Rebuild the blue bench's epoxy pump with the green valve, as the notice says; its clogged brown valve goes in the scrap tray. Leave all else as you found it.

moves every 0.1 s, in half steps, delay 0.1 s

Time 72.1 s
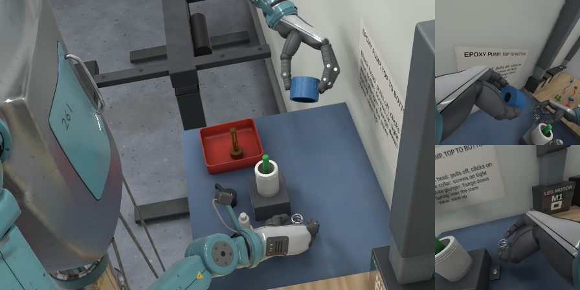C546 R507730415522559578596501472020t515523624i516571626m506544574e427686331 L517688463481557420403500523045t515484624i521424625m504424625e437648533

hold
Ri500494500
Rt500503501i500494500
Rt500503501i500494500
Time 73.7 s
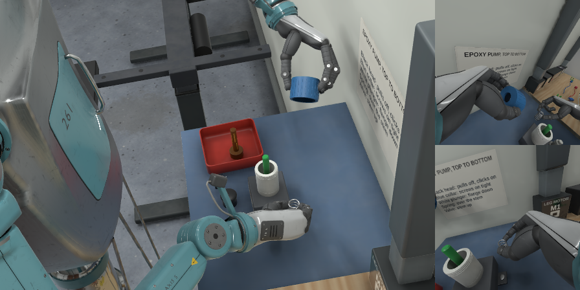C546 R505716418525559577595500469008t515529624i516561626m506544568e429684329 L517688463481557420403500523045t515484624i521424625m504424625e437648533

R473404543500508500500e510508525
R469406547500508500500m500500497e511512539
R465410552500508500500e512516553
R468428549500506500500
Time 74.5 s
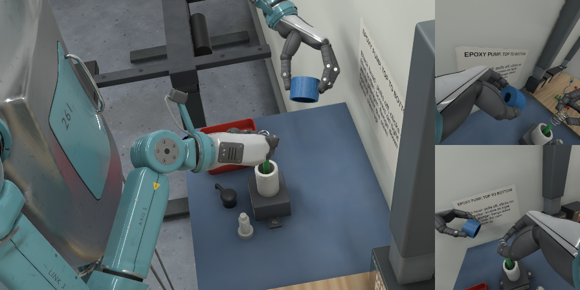C546 R495691434532559574592500461008t515529624i516561626m506544564e431689344 L517688463481557420403500523045t515484624i521424625m504424625e437648533

hold
hold
hold
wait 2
R501504499
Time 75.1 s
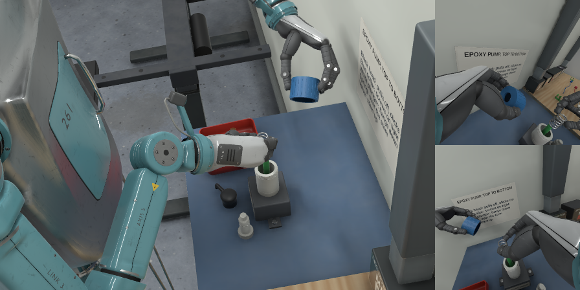C546 R495693434532559575592500461008t515529624i516561626m506544564e430689344 L517688463481557420403500523045t515484624i521424625m504424625e437648533

R503508500
R503512500
R501512499
R500512497
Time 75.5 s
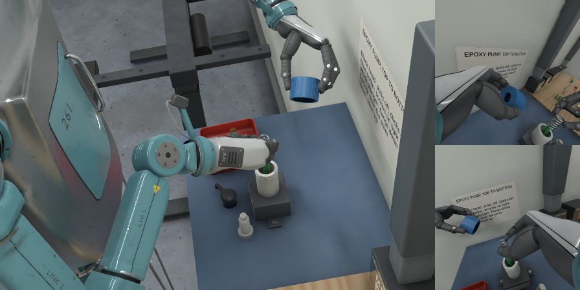C546 R495695434532559574592500461008t515529624i516561626m506544564e429689344 L517688463481557420403500523045t515484624i521424625m504424625e437648533

R499514499
R500524500e497500495
R500536500t502511497m500501499e493502493
R499542499e488502495
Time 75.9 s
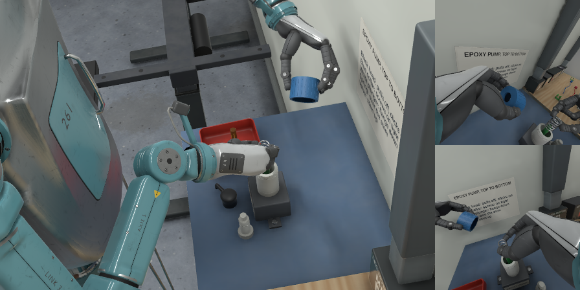C546 R495700434532559575592500461008t515529624i516561626m506545563e428690343 L517688463481557420403500523045t515484624i521424625m504424625e437648533

R499546499e486504495
R500544500e489502498
R500540500
R500528500
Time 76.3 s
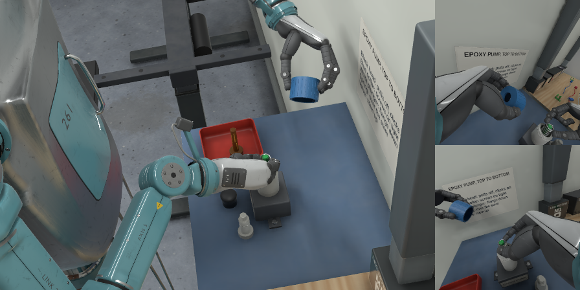C546 R495709434532559574592500461009t516529624i516561626m507545563e426690342 L517688463481557420403500523045t515484624i521424625m504424625e437648533

R500516500
R500506500
R500502500
hold
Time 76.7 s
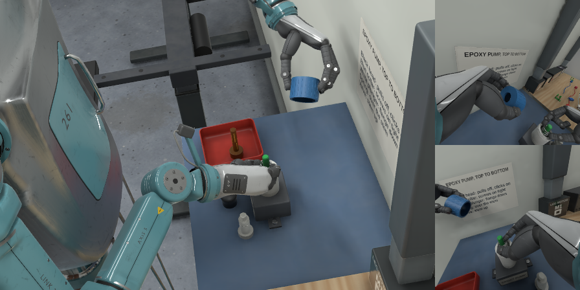C546 R495711434532559575592500461009t516529624i516561626m507545563e425690343 L517688463481557420403500523045t515484624i521424625m504424625e437648533

hold
R500500500t500505499i500494499
R500498500t499500500i500499500 Lt500478496
Rt500499500i500501500
Rt500499500i500502500
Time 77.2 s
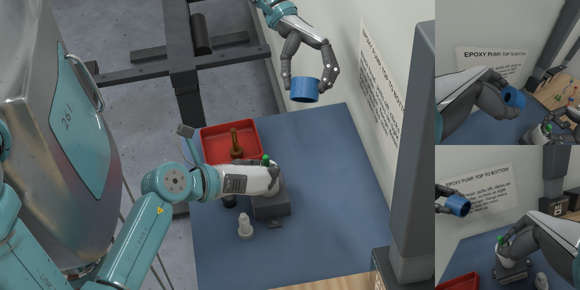C546 R495711434532559575592500461010t516528625i516562626m507545563e425690343 L517688463481557420403500523045t514484624i521424625m504424625e437648533

Rt500498500i500502500
Rt500497500i500503500
Rt500495500i500506500m500499504
Rt500498500
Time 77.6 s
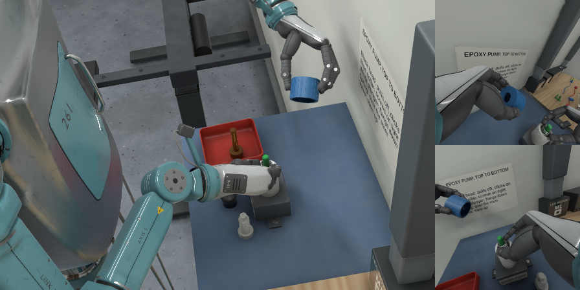C546 R495711434532559575592500461014t516526625i516565626m507545563e425690343 L517688463481557420403500523045t513484624i521424625m504424625e437648533

Rm500498507
Rm500499507
R497496495t499498500i499503500m500500506 Lt503478496i500513498
R493490486i499502499m500500502
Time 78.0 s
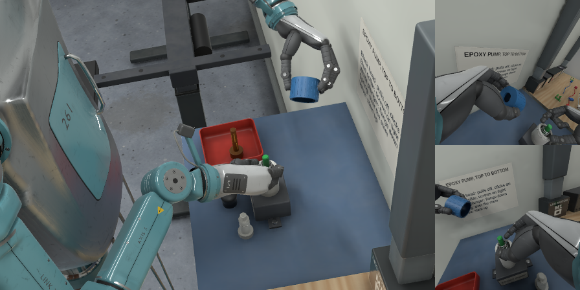C546 R495710434532559575592500461017t516524625i516569626m507543571e425690342 L517688463481557420403500523045t513484624i521424625m504424625e437648533

R487484470m500500502
R477484450500496500500t500499500
R468498434497492500500e481476422
R458520423497490500500e470468410
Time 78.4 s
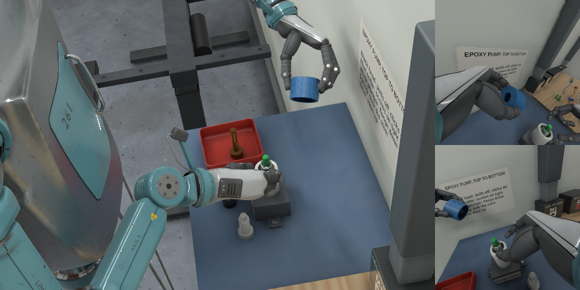C546 R491708426530559575593500462020t515522625i515571625m507543573e422688332 L517688463481557420403500523045t514484624i522424626m504424625e437648533

R456544423499490501500e461464415
R456560432499490501500e456464429
R464564450497492500500e463474454
R477560472499492499500
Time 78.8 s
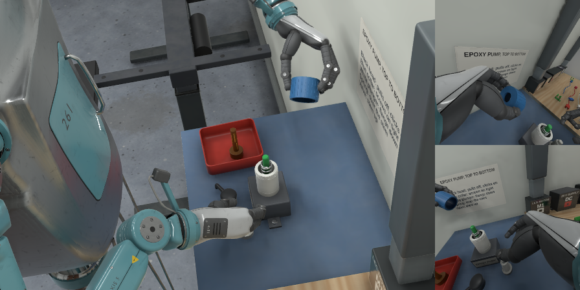C546 R483717411525560576595500469020t515522625i515571625m507543574e414681317 L517688463481557420403500523045t514484624i522424626m504424625e437648533

R490548494500494500500
R499532510
R502516515
R502506510
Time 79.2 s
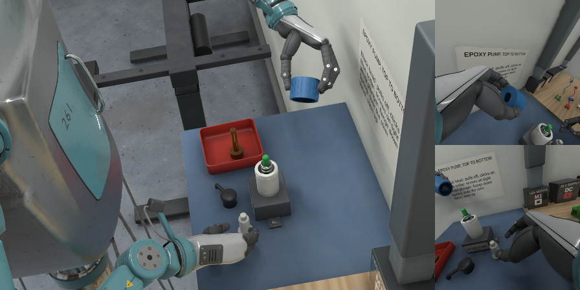C546 R481726410522560576596500472020t515522625i515571625m507543574e412682319 L517688463481557420403500523045t514484624i522424626m504424625e437648533

hold
hold
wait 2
R502504507
R505510512
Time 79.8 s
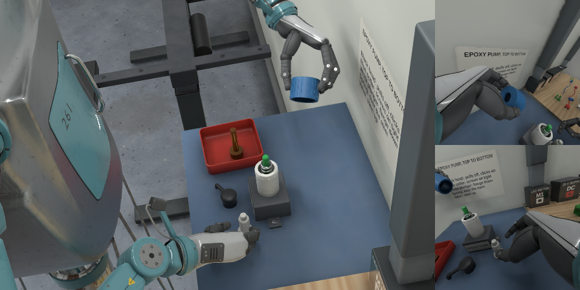C546 R481726411522561576596500472020t515522625i515571625m507543574e412683320 L517688463481557420403500523045t514484624i522424626m504424625e437648533

R507516522
R509520526
R507516522 Lt503478496
R504510514
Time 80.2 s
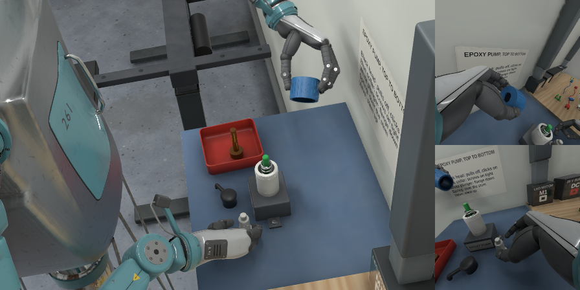C546 R482730415522561576596500472020t515522625i515571625m507543574e413686325 L517688463481557420403500523045t514484624i522424626m504424625e437648533

R502506507
hold
hold
hold
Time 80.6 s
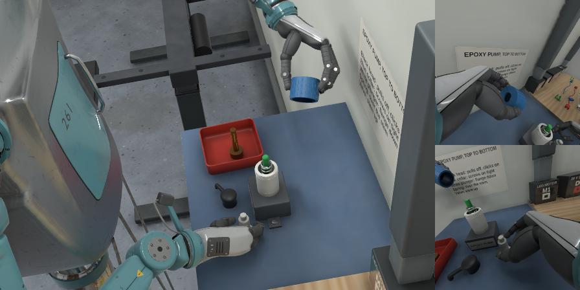C546 R483731417522561576596500472020t515522625i515571625m507543574e413686326 L517688463481557420403500523045t515484624i522424626m504424625e437648533

Rt500506500i500496500
hold
Ri500496500
Rt500505500i500496500
Rt500504500i500496500
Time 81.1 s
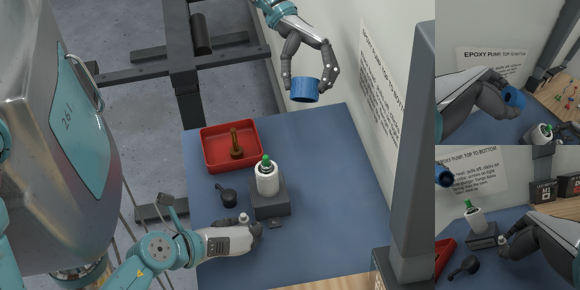C546 R483731417522561576596500472012t515528625i515567625m507543574e413686326 L517688463481557420403500523045t515484624i522424626m504424625e437648533

Rt500504500i500496500
Rt500505500i500496500
Rt500502500i501495500
Rt500503499i501497499
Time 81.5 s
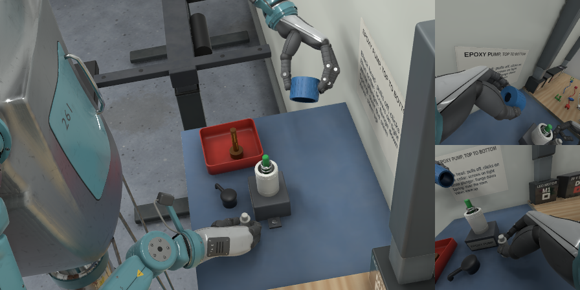C546 R483731417522561576596500472007t515532625i515564626m507543574e413686326 L517688463481557420403500523045t515484624i522424626m504424625e437648533

Rt500507498i501493498m500500498
Rt501512496i501490497m500500497
Ri501490497m500500497
R500494500t501512497i502489497m500500497
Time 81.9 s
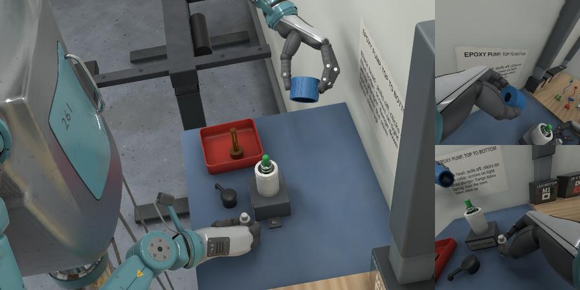C546 R483731417522561576596500472005t515533624i515563625m507543571e413686326 L517688463481557420403500523045t515484624i522424626m504424625e437648533

R500484500m500500497
R500470500m500500497e513494488
R500460500500502500500t501512496m500500497e515492486
R503442505500504500500e515494492
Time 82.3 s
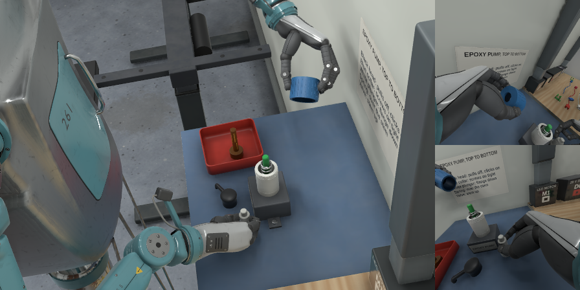C546 R483725417523561576596500471005t515533624i516563625m507543568e415685324 L517688463481557420403500523045t515484624i522424626m504424625e437648533

R508422512500506500500m500500497e520498502
R514408520500508500500e529504512
R519402530500508500500e537510530
R528404541500508500500t501511497i501488496m500501498e546514551
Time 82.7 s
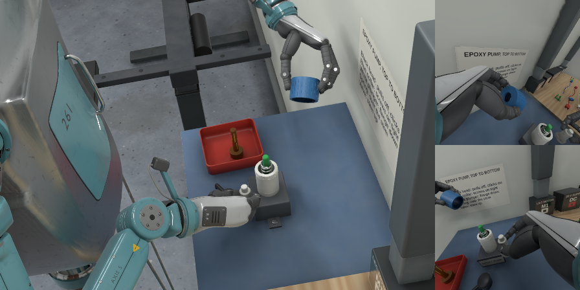C546 R485707421527561575594500466005t515533624i516563625m507543565e420686326 L517688463481557420403500523045t515484624i522424626m504424625e437648533

R536410550500508500500e552518570
R539428556500508500500e553516579
R537454552500506500500
R529482539500504500500
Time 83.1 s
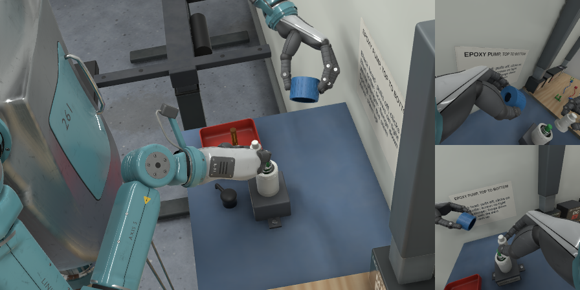C546 R493693431530561573592500462006t515533624i515562625m507544563e430689341 L517688463481557420403500523045t515484624i522424626m504424625e437648533

R516504522
R506514508
hold
hold
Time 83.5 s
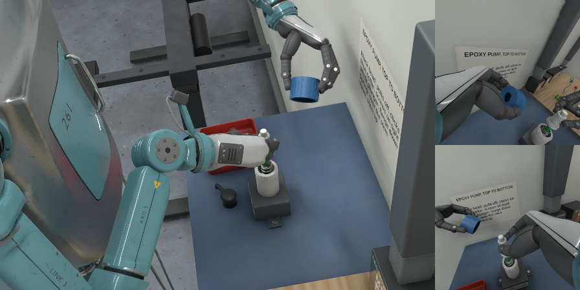C546 R495694434531561573592500461006t515533624i515562625m507544563e431689345 L517688463481557420403500523045t515484624i522424626m504424625e437648533

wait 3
R497502500
R496506499
R497508500
R499510499
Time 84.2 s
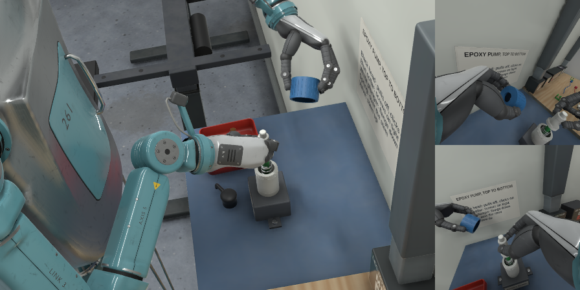C546 R495695434531561573592500461006t515533624i515562625m507544563e430689344 L517688463481557420403500523045t515484624i522424626m504424625e437648533

R500510500
R500512500
R500516500501500501500
R499522499
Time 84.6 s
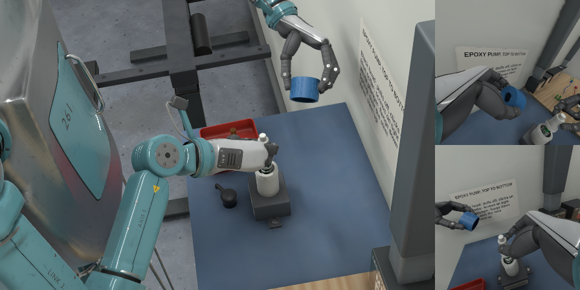C546 R494697434531561573592500461006t515533624i515562625m507544563e429690344 L517688463481557420403500523045t515484624i522424626m504424625e437648533

R499520499
R499516499
hold
hold
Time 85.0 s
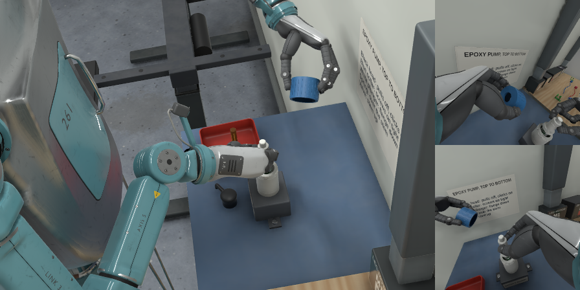C546 R494701434531561573592501461006t515533624i515562625m507544563e428690344 L517688463481557420403500523045t515484624i522424626m504424625e437648533

hold
Rt501506499i501495499
Rt501500500i500499500
R500498500t500499500i500501500
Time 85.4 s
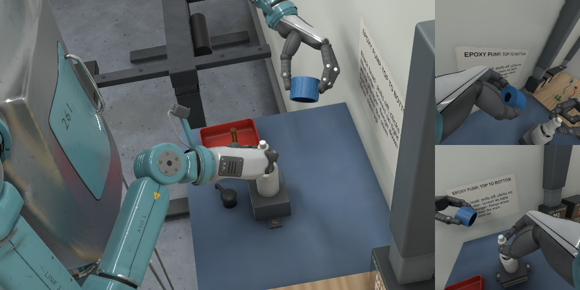C546 R494701434531561573592501461006t516532625i515563625m507544563e428690344 L517688463481557420403500523045t515484624i522424626m504424625e437648533

Rt500499500i500502500
Rt500498500i500502500
Rt500497500i500503500
Rt500494500i500504500m500499504
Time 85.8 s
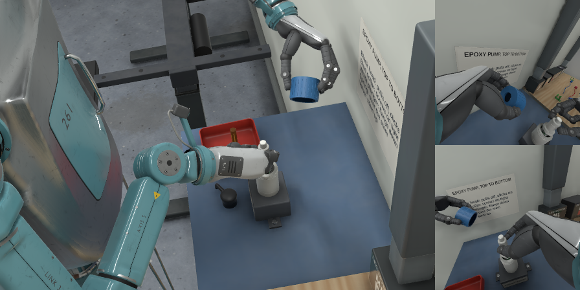C546 R494700434531561573592501461010t516530625i515565625m507544563e428690344 L517688463481557420403500523045t515484624i522424626m504424625e437648533

Ri500503500m500499507
Ri500501500m500499507
R498498496m499500506 L496498496504496501500
R495490488m499500504e503496487 L488492487513490503500
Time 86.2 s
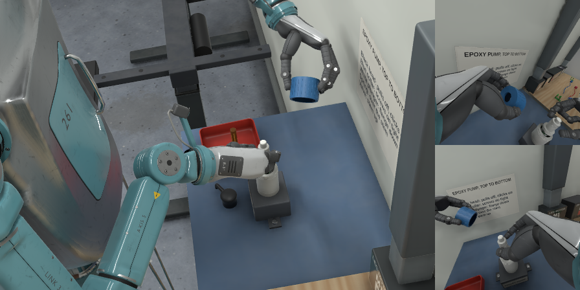C546 R494700434531561573592501461016t515525625i515568625m507543570e428690343 L517688463482558420403500523045t515484624i522424626m504424625e437647534

R491484474500498500500e504492471 L483488480520484504500
R492480461500494500500m500501502e503484452 L482488476521482503500
R493480454501490499500e503478439 L480488474520482504500
R498484448501486499500 L477488474520482504500
